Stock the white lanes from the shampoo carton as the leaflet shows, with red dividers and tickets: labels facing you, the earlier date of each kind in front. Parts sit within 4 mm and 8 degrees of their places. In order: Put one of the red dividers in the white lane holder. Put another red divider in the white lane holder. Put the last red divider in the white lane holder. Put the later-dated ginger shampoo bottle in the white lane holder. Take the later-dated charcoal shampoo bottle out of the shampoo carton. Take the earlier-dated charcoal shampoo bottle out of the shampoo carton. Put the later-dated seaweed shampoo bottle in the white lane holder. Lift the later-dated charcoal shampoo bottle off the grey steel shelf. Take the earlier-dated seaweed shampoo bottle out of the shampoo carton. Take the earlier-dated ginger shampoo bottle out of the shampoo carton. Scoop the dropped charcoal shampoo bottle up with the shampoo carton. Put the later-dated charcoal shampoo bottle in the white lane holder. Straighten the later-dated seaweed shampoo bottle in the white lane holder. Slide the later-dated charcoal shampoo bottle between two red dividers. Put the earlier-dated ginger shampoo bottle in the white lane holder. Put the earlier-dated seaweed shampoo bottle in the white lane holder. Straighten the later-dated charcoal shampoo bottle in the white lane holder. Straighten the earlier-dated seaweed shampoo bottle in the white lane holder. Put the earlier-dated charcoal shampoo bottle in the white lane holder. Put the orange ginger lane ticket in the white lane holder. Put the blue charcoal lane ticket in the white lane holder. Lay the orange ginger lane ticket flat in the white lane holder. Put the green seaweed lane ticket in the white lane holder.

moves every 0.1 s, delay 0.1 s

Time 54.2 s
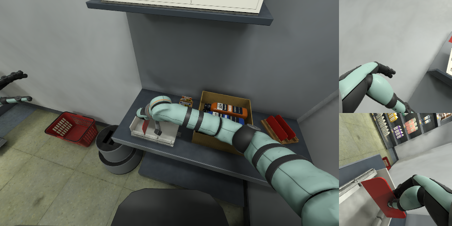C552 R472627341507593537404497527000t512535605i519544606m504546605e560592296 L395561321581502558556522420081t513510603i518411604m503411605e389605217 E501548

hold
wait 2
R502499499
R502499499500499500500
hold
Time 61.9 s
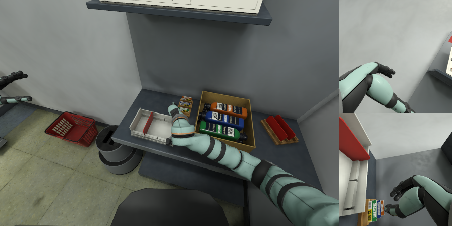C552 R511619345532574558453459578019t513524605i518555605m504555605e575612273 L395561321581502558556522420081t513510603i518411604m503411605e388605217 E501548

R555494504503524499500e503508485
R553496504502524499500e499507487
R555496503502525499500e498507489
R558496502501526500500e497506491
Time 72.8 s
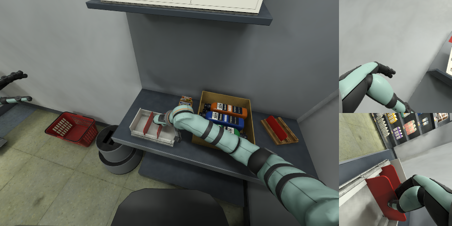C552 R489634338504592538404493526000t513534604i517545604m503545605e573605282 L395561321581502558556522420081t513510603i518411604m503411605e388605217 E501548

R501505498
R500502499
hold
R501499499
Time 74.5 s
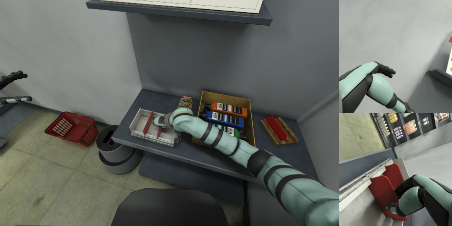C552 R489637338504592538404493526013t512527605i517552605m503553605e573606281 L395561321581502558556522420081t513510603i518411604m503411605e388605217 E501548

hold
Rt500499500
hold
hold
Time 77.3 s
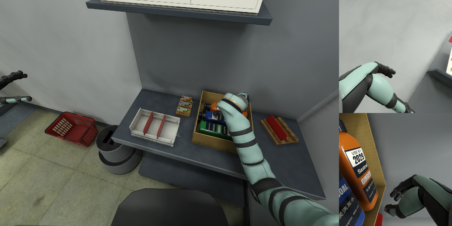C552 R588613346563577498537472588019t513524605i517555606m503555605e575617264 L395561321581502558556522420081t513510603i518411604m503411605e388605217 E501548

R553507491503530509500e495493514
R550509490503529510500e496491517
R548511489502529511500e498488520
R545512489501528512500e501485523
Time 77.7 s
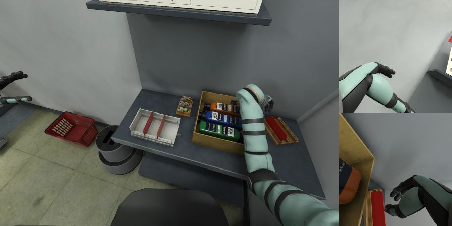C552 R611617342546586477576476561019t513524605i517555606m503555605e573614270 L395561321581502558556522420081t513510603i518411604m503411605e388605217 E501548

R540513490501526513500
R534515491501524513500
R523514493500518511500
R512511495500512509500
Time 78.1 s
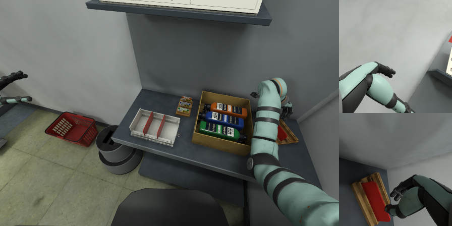C552 R628623337516592465597493525019t513524605i517555606m503555605e575607280 L395561321581502558556522420081t513510603i518411604m503411605e388605217 E501548

R505505497500506505500
hold
hold
hold
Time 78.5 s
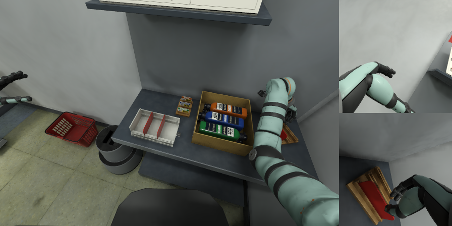C552 R630626336504593463599501514019t513524605i517555606m503555605e575604283 L395561321581502558556522420081t513510603i518411604m503411605e388605217 E501548

hold
R500500500
hold
R500500499
hold
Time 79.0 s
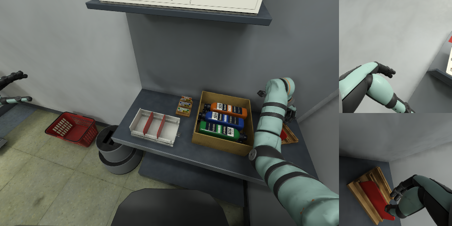C552 R630627336505593463599501514019t513524605i517555606m503555605e575604283 L395561321581502558556522420081t513510603i518411604m503411605e388605217 E501548

R500499499
hold
R500503499
R501511497
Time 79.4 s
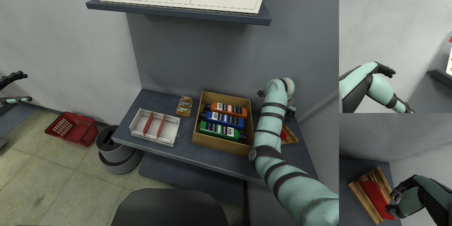C552 R630627336505593463599501514019t513524605i517555606m503555605e575604283 L395561321581502558556522420081t513510603i518411604m503411605e388605217 E501548

R501516496t500506500i500493500m500495500
R501515497
R501511497t500506500i500492499m500495500
Rt500505500i500492499m500495500
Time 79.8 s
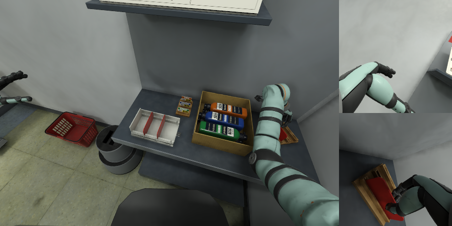C552 R630634335505593463599501514009t513528605i517549606m503551605e576605281 L395561321581502558556522420081t513510603i518411604m503411605e388605217 E501548

Rt500505500m500495500
Rt500505500i500496500m500495500
Rt500500499i500499500m500495500
Rt500504498i500496498m500499499
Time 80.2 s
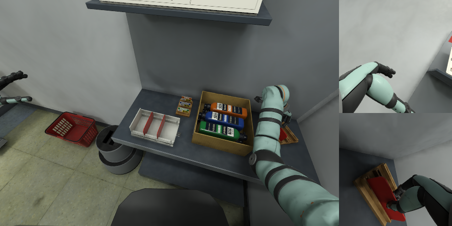C552 R630634335505593463599501514001t513532605i518545606m503546605e576606280 L395561321581502558556522420081t513510603i518411604m503411605e388605217 E501548

R500499499t501510496i500492496m500498498
Rt502517494i499489496m500498498
Rt502518493i499489495m500497498
R500494499t501516494
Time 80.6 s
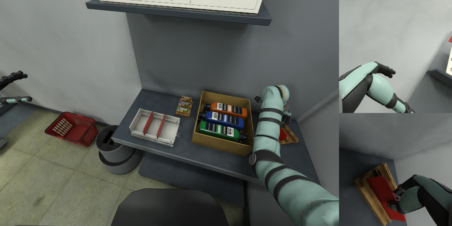C552 R630634335505593463599501514000t513533604i518544606m503545605e575606280 L395561321581502558556522420081t513510603i518411604m503411605e388605217 E501548

R500487499i498488494
R499480500501498498500
R496475501501494494500
R489471503501488490500e500509489
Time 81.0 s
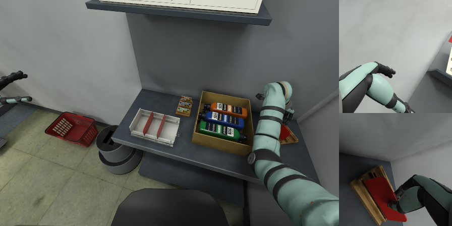C552 R630628335508593464599498516000t512533604i514544605m503545604e575606281 L395561321581502558556522420081t513510603i518411604m503411605e388605217 E501548

R481468505501480487500
R474468507500475486500
R468471508499473487500
R462474508498471488500
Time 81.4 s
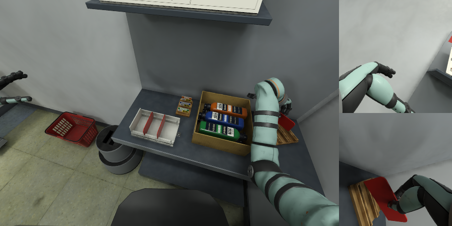C552 R621614339536589473586479546000t511533604i514544605m503544604e575611275 L395561321581502558556522420081t513510603i518411604m503411605e388605217 E501548

R459477507498471490500
R456480506497471492500e507506486
R452483505497470493500e508505488
R448486503497469494500e505504489
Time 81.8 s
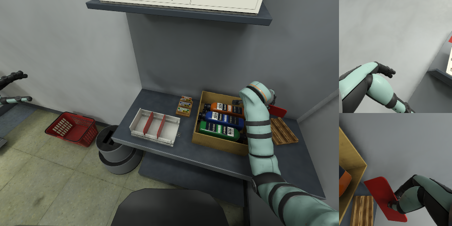C552 R603605343558581491554470579000t511533604i514544605m503544604e577615267 L395561321581502558556522420081t513510603i518411604m503411605e388605217 E501548

R445489501497469495500e503504491
R444492499497470497500e501503493
R444495497497471498500e500503495
R443499495498471499500e501502496
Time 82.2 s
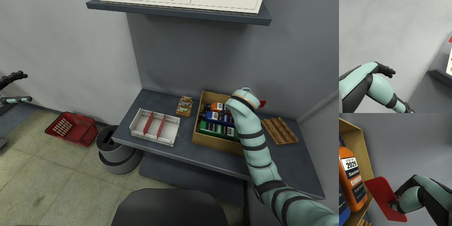C552 R578601344562577516510472595000t511533604i514544605m503544604e578616264 L395561321581502558556522420081t513510603i518411604m503411605e388605217 E501548

R443502493497472500500e501502496
R444504492497472500500i502487494m501498499
R445507491497472501500
R446510489496473501500
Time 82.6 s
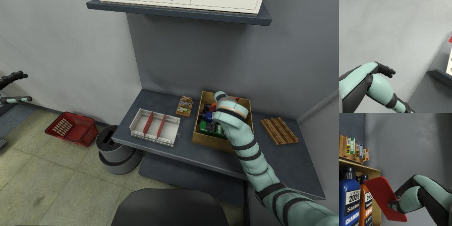C552 R553602342552577538469475592000t511533604i514543605m503545604e578617262 L395561322581502558556522420081t513510603i518411604m503411605e388605217 E501548

R448512488495473501500e503498503
R450514487494473501500e506496505
R452517487493473501500
R454520487491473501500
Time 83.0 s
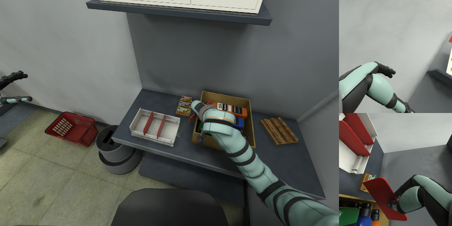C552 R529608337534580549435482574000t511533604i514543605m504545604e579616263 L395561322581502558556522420081t513510603i518411604m503411605e388605217 E501548

R456522487489472501500
R461524489488472500500
R468526492487474499500
R479525496488479499500
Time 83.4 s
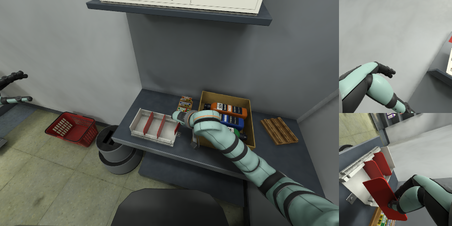C552 R509619332515588546410492544000t511533604i514543605m504545604e580614268 L395561322581502558556522420081t513510603i518411604m503411605e389605217 E501548

R490520501490485500500
R497512503494492501500
R500504501497497501500
R501500499
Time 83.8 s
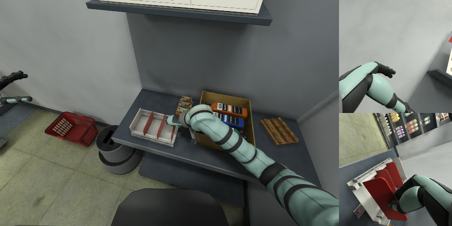C552 R504627332508593537404497527000t511533604i514543605m504545604e581610273 L395561321581502558556522420081t513510603i518411604m503411605e388605217 E501548

hold
hold
R501502500499502500500
R502505501497503501500
R502506501498503501500
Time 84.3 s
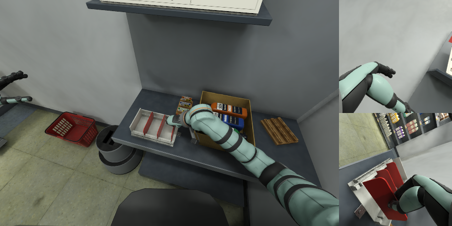C552 R505628332508593536404498528000t511533604i514543605m504545604e581610273 L395561321581502558556522420081t513510603i518411604m503411605e389605217 E501548

R501506501499502500500
R501503500
hold
hold
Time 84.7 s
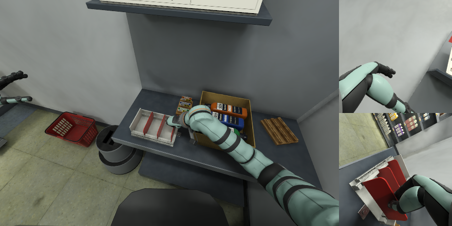C552 R505631333508594533405498531000t511533604i514543605m504545604e580611272 L395561321581502558556522420081t513510603i518411604m503411605e388605217 E501548

hold
hold
R501498499
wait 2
R502500499500500501500
R502502499499500502500
R501502500
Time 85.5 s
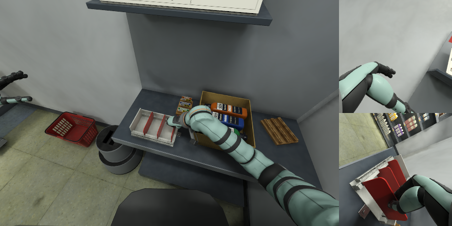C552 R505631333508594533405497531000t511533604i514543605m504545604e581611272 L395561321581502558556522420081t513510603i518411604m503411605e389605217 E501548

R501501501500500500500
R501501500
R501503499
R501506499
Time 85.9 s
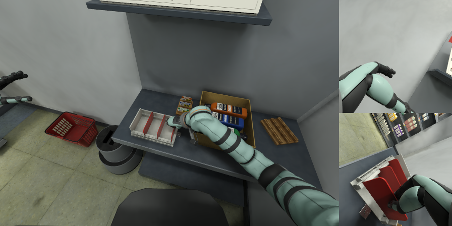C552 R505633333507594532405497531000t511533604i514543605m504545604e581611272 L395561321581502558556522420081t513510603i518411604m503411605e389605217 E501548

R501507499t504516494
R501506498
R501505498
R501503499
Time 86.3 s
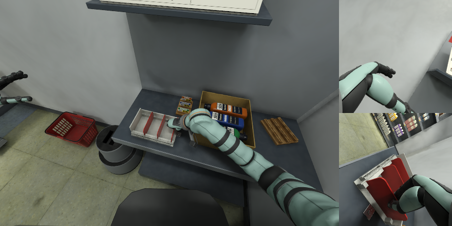C552 R505636333507594532405497531000t511533604i514543605m504545604e581612271 L395561321581502558556522420081t513510603i518411604m503411605e388605217 E501548

hold
hold
hold
Rt502508497i502492497m500498499
Rt500501500i500499500m500499500
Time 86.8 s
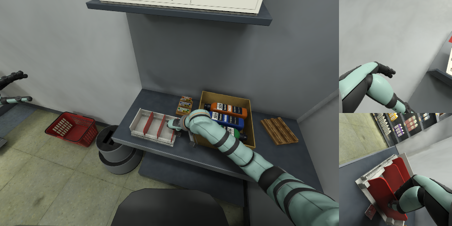C552 R505637333507594532405497531000t511533604i514543605m504545604e581612270 L395561321581502558556522420081t513510603i518411604m503411605e389605217 E501548

Rt500499500i499501500m500501500
Rt500499500i499502500m500502500
Rt500498500m500503500
Rt500498500i499503500m500503500
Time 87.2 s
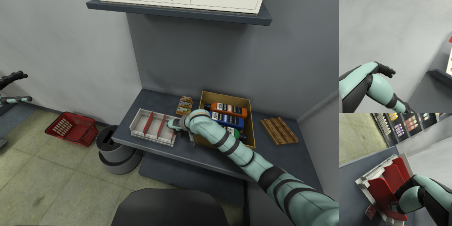C552 R505637333507594532405497531002t511531604i514545605m504546604e581612270 L395561321581502558556522420081t513510603i518411604m503411605e389605217 E501548

Rt501494500i500507500m500505501
Rt501495500i501507500m500505501
Ri503505500
Rt501499500
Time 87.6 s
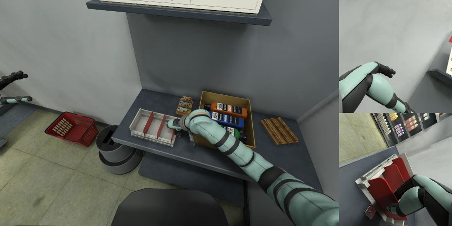C552 R505637333507594532405497531013t512526604i514551605m504552605e581612270 L395561321581502558556522420081t513510603i518411604m503411605e389605217 E501548

Ri502501500
Ri502501500
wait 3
R501498499
hold
hold
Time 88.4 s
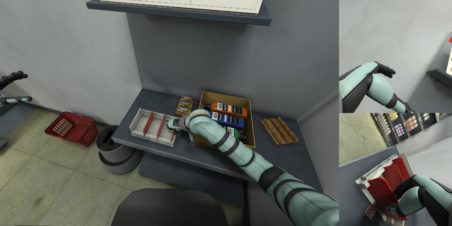C552 R505637333507594532405497531015t512526604i518553605m504553605e581612270 L395561321581502558556522420081t513510603i518411604m503411605e389605217 E501548

hold
R501489498
R500480495501500500500
R499478486504500500500
R498480475507499500500
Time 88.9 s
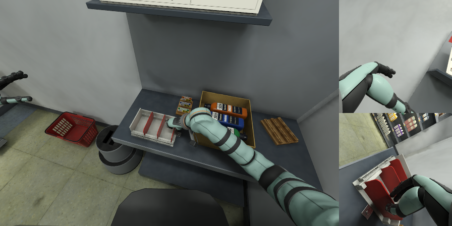C552 R505632332507594533405497530015t512526604i518553605m504553605e581611271 L395561321581502558556522420081t513510603i518411604m503411605e388605217 E501548

R498490461508499501500
R499502451506499501500e505518461
R501516454499499500500
R502526462492500499500
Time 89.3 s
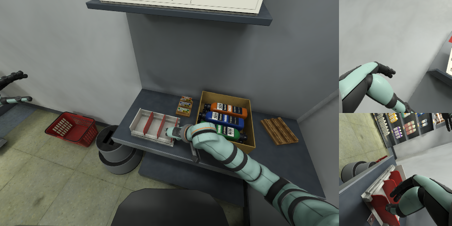C552 R504628317506590543404493529015t512526604i518553605m504553605e583616260 L395561321581502558556522420081t513510603i518411604m503411605e389605217 E501548

R501525473491501499500
R501518482494501500500
R501509491497501500500
hold
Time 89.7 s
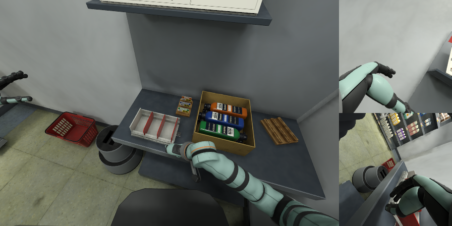C552 R504639304507594533405496530015t512526604i518553605m504553605e584619250 L395561322581502558556522420081t513510603i518411604m503411605e388605218 E501548

R501499499
hold
hold
B499500494
B498500484
